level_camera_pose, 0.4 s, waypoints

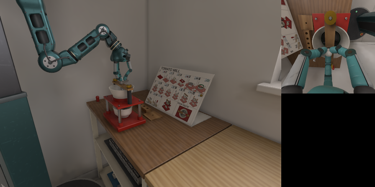R -102 171 766, 4 100 5, -100 4 -4, 11, tips 0 -11 150, 12 7 149, -15 8 151. Base. Camera 420, 0 32 95, 100 1 0
R475543442504600505400504496011t500500500i500500500m500500500 B500500500

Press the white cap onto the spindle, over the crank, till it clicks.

R474542442504600505400505496017t500524484i470483476m533481474
